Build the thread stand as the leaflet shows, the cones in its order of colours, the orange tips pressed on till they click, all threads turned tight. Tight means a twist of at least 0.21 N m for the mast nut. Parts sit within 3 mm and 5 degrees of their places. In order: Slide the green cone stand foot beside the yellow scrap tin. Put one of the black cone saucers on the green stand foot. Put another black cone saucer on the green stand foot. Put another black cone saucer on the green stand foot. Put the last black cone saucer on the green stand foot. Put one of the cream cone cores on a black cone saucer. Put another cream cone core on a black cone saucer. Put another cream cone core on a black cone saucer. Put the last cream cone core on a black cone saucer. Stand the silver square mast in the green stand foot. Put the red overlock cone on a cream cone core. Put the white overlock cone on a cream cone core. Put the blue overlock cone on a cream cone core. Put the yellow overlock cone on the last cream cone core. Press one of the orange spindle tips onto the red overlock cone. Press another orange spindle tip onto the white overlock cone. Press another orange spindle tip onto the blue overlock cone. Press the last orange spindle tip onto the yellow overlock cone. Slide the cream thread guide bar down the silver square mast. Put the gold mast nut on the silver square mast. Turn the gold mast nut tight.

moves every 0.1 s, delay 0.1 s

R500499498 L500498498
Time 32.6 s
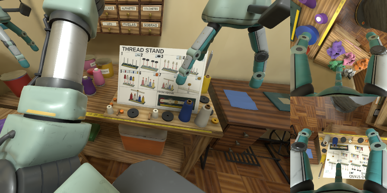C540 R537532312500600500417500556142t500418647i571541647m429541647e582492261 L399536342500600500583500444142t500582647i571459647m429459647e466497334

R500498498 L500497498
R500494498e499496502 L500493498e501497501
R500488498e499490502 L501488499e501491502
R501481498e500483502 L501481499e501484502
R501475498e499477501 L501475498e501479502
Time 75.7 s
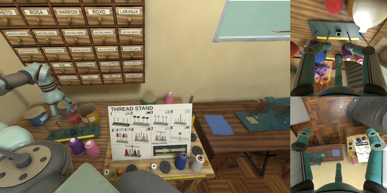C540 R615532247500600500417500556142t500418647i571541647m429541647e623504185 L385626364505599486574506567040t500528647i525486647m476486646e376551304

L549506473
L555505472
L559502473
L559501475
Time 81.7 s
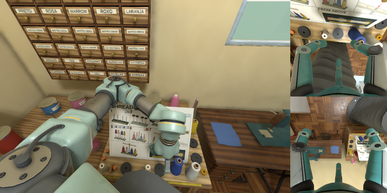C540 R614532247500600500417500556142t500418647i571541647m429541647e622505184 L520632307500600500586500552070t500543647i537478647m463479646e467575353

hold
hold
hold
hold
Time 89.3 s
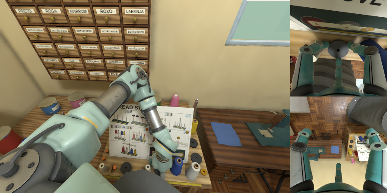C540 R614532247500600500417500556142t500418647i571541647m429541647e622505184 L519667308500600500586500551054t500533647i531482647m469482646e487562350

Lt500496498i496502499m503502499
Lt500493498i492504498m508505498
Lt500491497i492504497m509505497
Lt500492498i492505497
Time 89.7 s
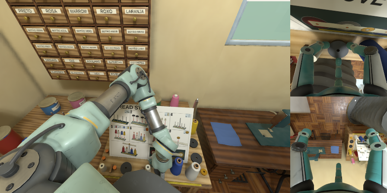C540 R614532247500600500417500556142t500418647i571541647m429541647e622504184 L519667308500600500586500551051t500532647i530482647m470483646e487562350

Lt500493498
Lm508505498
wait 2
L498486500e492495503
L496471501e479492507
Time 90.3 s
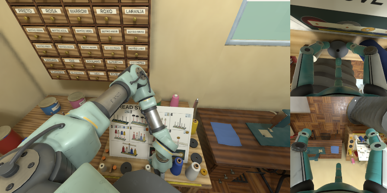C540 R614532247500600500417500556142t500418647i571541647m429541647e622504184 L519667308500600500586500551051t500531646i530482646m471483646e487562350

L488455505e468479510
Re501500502 L479447510e455472512
L466447518500499500500e440468512
L455452524500498500500e425472509
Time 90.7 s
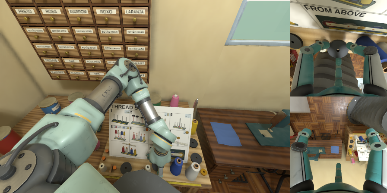C540 R614532247500600500417500556142t500418647i571541647m429541647e622505184 L515653310500600500586500552051t500531646i530482646m470483646e479557353

L447457528500497500500e412476504
L443461530500497500500e403485496
L442463531500497500500e398491487
L442463531500497500500e399491478
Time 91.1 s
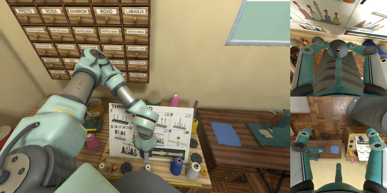C540 R614532247500600500417500556142t500418647i571541647m429541647e622505184 L499639319500600500584500554051t500531646i530482646m470483646e452548355

L442464531500497501500e403494470
L442463530500497501500e410497462
L442464530e416504456
L443464530500498501500e424510453
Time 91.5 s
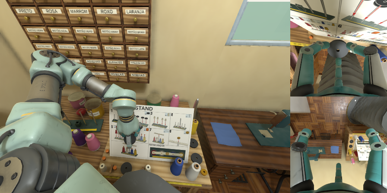C540 R614532247500600500417500556142t500418647i571541647m429541647e622505184 L480628330500600500582500557051t500531646i530482646m470483646e419546346

L443464530500498500500
L442463531500497500500
L441463530500497501500
L441463529501497501500
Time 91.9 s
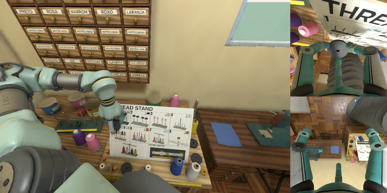C540 R614532247500600500417500556142t500418647i571541647m429541647e623505185 L462617340501600500581500559051t500531646i530482646m470483646e395551330

L441463527501497501500e472523464
L441463525500497501500e479522470
L440463524500497501500
L440463523
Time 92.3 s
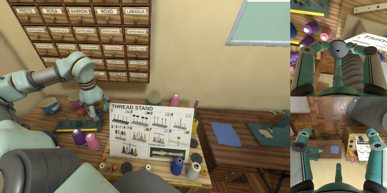C540 R615532247500600500417500556142t500418647i571541647m429541647e623505185 L443604349501600500579499562051t500531646i530482646m470483646e383558316

L439463522500497501500
L438463521500497501500e490490485
L437462520500497501500e490481486
Re501499501 L437462519500497501500e492474487
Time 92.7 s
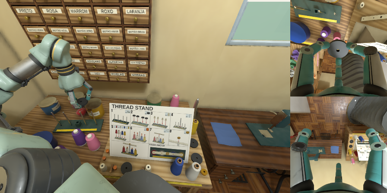C540 R615532247500600500417500556142t500418647i571541647m429541647e623505185 L423593356501600500577499564051t500531646i530482646m470483646e379561308

Re500499501 L437462518e494470489
Re499500501 L438463518500497502500e497467492
L440464518e500466495
L442465517501498502500i491505498m509504498e503463500
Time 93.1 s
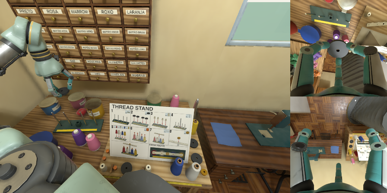C540 R615532247500600500417500556142t500418647i571541647m429541647e623505185 L400580363501600499574500567051t500531646i530482646m470483646e376549303

L442465517501498501500
L442464517501497501500
L445467515
L449472514501498501500
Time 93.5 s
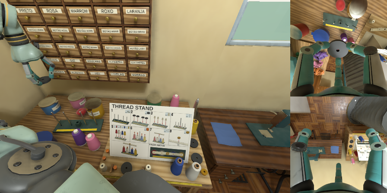C540 R615532247500600500417500556142t500418647i571541647m429541647e623504185 L383570368501600500573500569051t500531646i530482647m471482646e377540304

L452478513501498501500
L453492512500497501500
L452508512500496501500
L459529510500496501500e511506519
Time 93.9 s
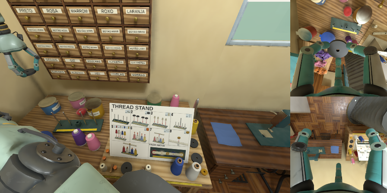C540 R615532247500600500417500556142t500418647i571541647m429541647e623504185 L367564373501600500571500571051t500531646i530482647m471482646e382531309

L471548506501496501500e498520506
L484559503501497501500e490527495
L494562501e487528491
L499561500501498500500e489524491
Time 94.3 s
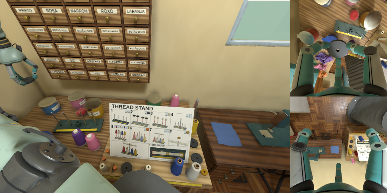C540 R615532247500600500417500556142t500418647i571541647m429541647e623504184 L357579375500600500568500573051t500531646i530482647m471482646e384535312

L502564499500497500500
L502567498500497500500
L502571498500497500500
L501572498500497500500
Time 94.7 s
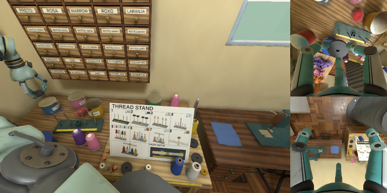C540 R615532247500600500417500556142t500418647i571541647m429541647e623504185 L358601376500600500566500575051t500531646i530482647m471482646e380543310

L501568498
L500561498501498500500t500494499i490504497m508505497
L500548498501498500500
L500535498
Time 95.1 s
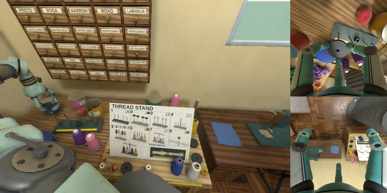C540 R615532247500600500417500556142t500418647i571541647m429541647e623504184 L358623376500600500564500577051t500531647i530482647m471482646e380549311

L500520498
L500509498
hold
hold
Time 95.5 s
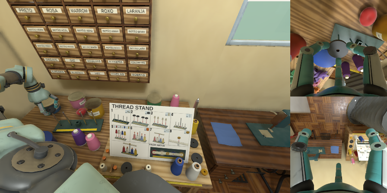C540 R615532247500600500417500556142t500418647i571541647m429541647e623504184 L358631376501600500563499577051t500531647i529482646m470483646e381551312

hold
hold
L500498498
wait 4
L502498497
hold
Li491506497
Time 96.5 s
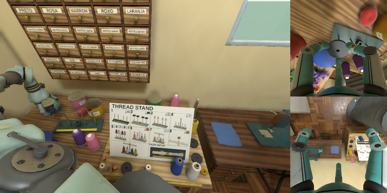C540 R615532247500600500417500556142t500418647i571541647m429541647e623504185 L358631376500600500563500577051t500531647i529482646m470483646e381551312

hold
hold
L501498498
L502500497500500501500
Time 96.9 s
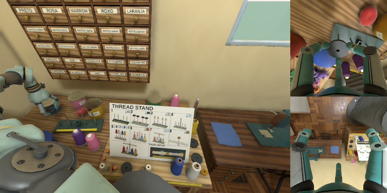C540 R615532247500600500417500556142t500418647i571541647m429541647e623504185 L358631376500600500563500577051t500531647i530482646m471483646e381551312

L503502496
L503504496
L502505497500500501500
L501505498
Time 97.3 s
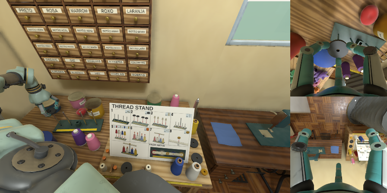C540 R615532247500600500417500556142t500418647i571541647m429541647e623504185 L359632375499600500563500577051t500531647i530482646m471483646e381551311

L501505499
hold
hold
hold
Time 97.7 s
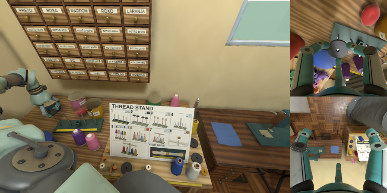C540 R615532247500600500417500556142t500418647i571541647m429541647e623504184 L359634375499600500563501577051t500531647i530483646m471483646e381551312

L500499498
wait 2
L501507498
L501516498
L501527498i491504497m508504498
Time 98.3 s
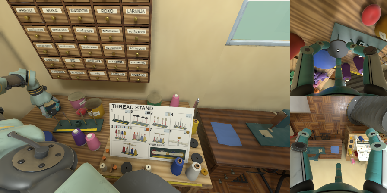C540 R615532247500600500417500556142t500418647i571541647m429541647e623504184 L359635375499600500563501577051t500532647i530483646m471483646e381551312

L501533498
L501536498
L501537498
L500533498
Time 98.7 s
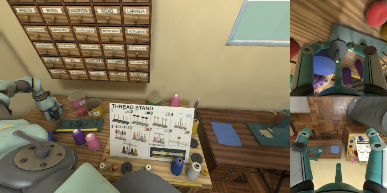C540 R615532247500600500417500556142t500418647i571541647m429541647e623504184 L359646375499600500563501577051t500531647i530483646m471482646e383555316

L501529498
L501522498
L501516498
L500509498
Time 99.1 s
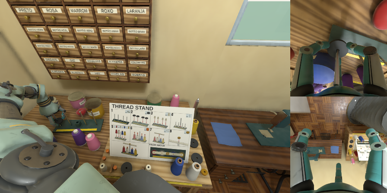C540 R615532247500600500417500556142t500418647i571541647m429541647e623504184 L359656375499600500563501577051t500531647i530483646m472482646e387561320

hold
hold
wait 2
Lt500497499i495502499m503502499
Lt500499500i499500500m501500500
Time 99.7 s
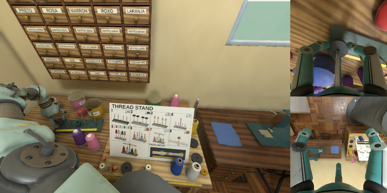C540 R615532247500600500417500556142t500418647i571541647m429541647e623504184 L359658375499600500563501577051t500532647i531483646m471482646e388563321

Lt500502500i501499500m499499500
Lt500503500i502499500m498499500
L501498499t500504500i503498500m497498500
L501498499t500510500i507496500m493496500
Li506497500m494497500
Li503498500
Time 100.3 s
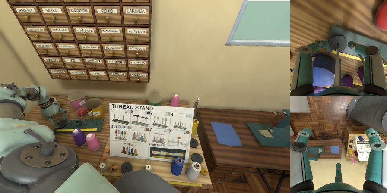C540 R615532247500600500417500556142t500418647i571541647m429541647e623504184 L359658375499600500563501577060t500537647i534481646m468480646e388563321

Lt500502499
hold
Lm499500501
hold
L500491498
L500478498
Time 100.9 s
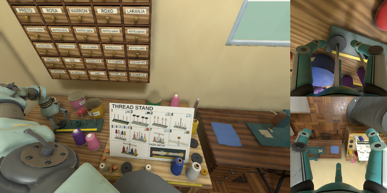C540 R615532247500600500417500556142t500418647i571541647m429541647e623504184 L359658375499600500563501577070t500543646i537479646m463478647e388563321

L500461499
L500446499
L502435498
L504429497e482476474
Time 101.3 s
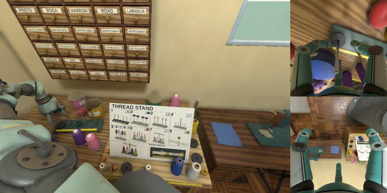C540 R615532247500600500417500556142t500418647i571541647m429541647e623504184 L359648375499600500563501577070t500543646i537479646m463478647e384557317

L512429494e484475471
L523433490e485475471
L537444485499503500500e487476470
L550457481499510500500
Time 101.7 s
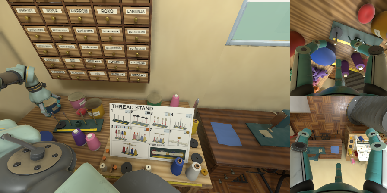C540 R615532247500600500417500556142t500418647i571541647m429541647e623504185 L362626374499600500563500577070t500543646i537478646m463478647e379548308

L560471478500515500500
L565482476500516500500
L568490474500515499500
L570494473499514499500
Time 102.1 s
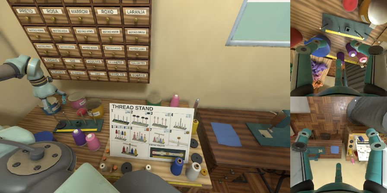C540 R615532247500600500417500556142t500418647i571541647m429541647e623505185 L380616368498600500573501569070t500543646i537478646m463478647e375542299

L570496473499514499500e499500497
L570496473499514499500
L570496474500514499500
L570496474500514499500
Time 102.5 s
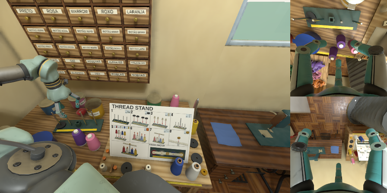C540 R615532247500600500417500556142t500418647i571541647m429541647e623505185 L402614360499600500583501556070t500543646i537478646m463478647e375540297

L570496474500513499500
L569496474500513499500
L569496474499513499500
L569496475499514500500
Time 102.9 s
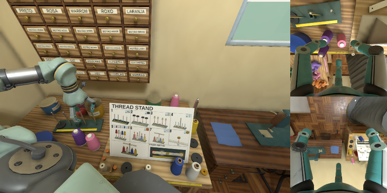C540 R615532247500600500417500556142t500418647i571541647m429541647e622504185 L425613352499600500590501543070t500543646i537478646m463478647e377542303

L570496475499514500500
L570496476500514499500
L571496478500513499500
L571496479500513499500e553539559
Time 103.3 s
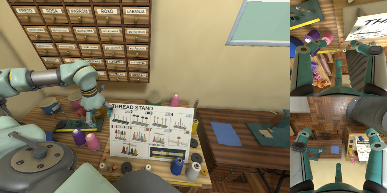C540 R615532247500600500417500556142t500418647i571541647m429541647e622504185 L448612344499600500596501528070t500543646i537478646m463478647e384551317

L571495481500513499500
L571495482500514500500
L572495483500514500500
L572496484500514500500
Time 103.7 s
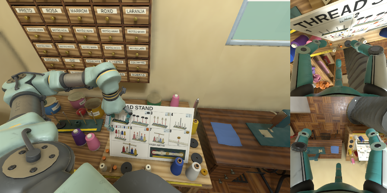C540 R614532247500600500417500556142t500418647i571541647m429541647e622504184 L471611338500600500599500514070t500543646i537478646m463478647e402563336

L572496485500513500500
L572496486500513500500
L573495487500513499500
L572495487500514499500
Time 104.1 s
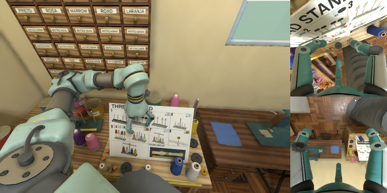C540 R614532247500600500417500556142t500418647i571541647m429541647e622504184 L495610334499600500600501498070t500543646i537478646m463478647e429568350

L572496487500514499500
L572496487500514499500e579498505
L572496487500513499500e579497499
L572496487500513499500e574496495
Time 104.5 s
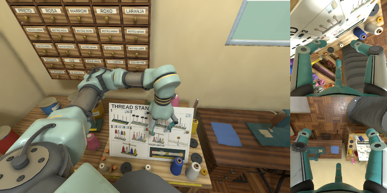C540 R614532247500600500417500556142t500418647i571541647m429541647e622504184 L519609330499600500598500483070t500543646i537478646m463478647e455567354

L571496488501513499500e573493490
L571497488500514499500e570492486
L570501488500515499500e567494482
L568508488500517499500
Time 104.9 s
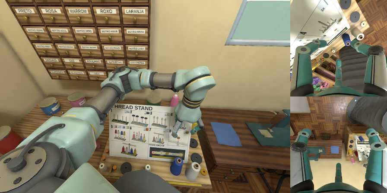C540 R614532247500600500417500556142t500418647i571541647m429541647e621504184 L542608326499600500595500468070t500543646i537478646m463478647e479565352

L562521489501515499500
L552537491501510499500
L538552493
L523563496500502499500
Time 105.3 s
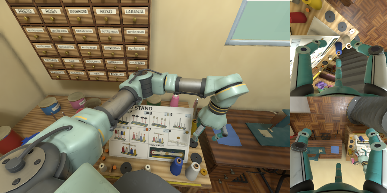C540 R614532247500600500417500556142t500418647i571541647m429541647e621504184 L564614323499600500588501453070t500543646i537478646m463478647e498566345

L511569498
L503572499e500542488
L499570499e498536489
L498565499e498532489
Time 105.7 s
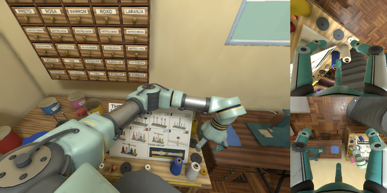C540 R614532247500600500417500556142t500418647i571541647m429541647e621504184 L570636322499600500587500451070t500543646i537478646m463478647e502579340

L498555499
L498543499
L498529499
hold
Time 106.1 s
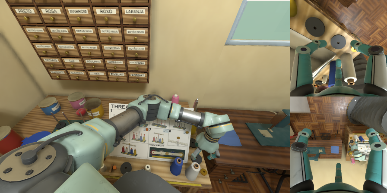C540 R614532247500600500417500556142t500418647i571541647m429541647e621504184 L570655322499600500587500451070t500543646i537478646m463478647e502588337

hold
hold
hold
hold
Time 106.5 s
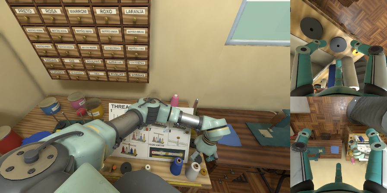C540 R614532247500600500417500556142t500418647i571541647m429541647e621504184 L570659322500600500587500451070t500543646i537478646m463478647e502591336

hold
L498499500
L497499501
hold
L498499501
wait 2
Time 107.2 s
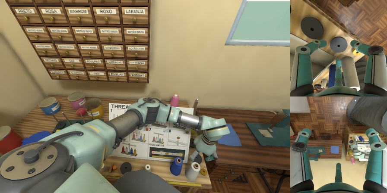C540 R614532247500600500417500556142t500418647i571541647m429541647e621504184 L570659322500600500587500451070t500543646i537478646m463478647e501591336

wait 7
L498500499
L498503499
L497505499
L497506499
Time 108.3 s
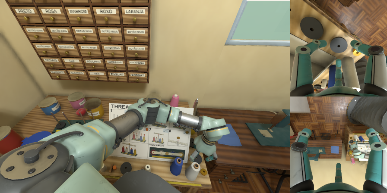C540 R614532247500600500417500556142t500418647i571541647m429541647e621504184 L570660322500600500587500452070t500543646i537478646m463478647e501591336

L497506499
L497506499
L497506499
L498506498
